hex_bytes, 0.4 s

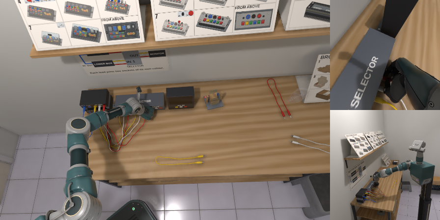R -250 1257 570, -40 88 27, 90 43 -6, 0, tips 9 37 104, 19 55 108, 6 45 62, -10 43 56, -22 42 51. Base. Camera 1276, -9 91 42, 100 10 0

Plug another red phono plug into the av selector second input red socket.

8147EB82E800800800FFF8008008008008008008008008008008008008008008008017FE7FD
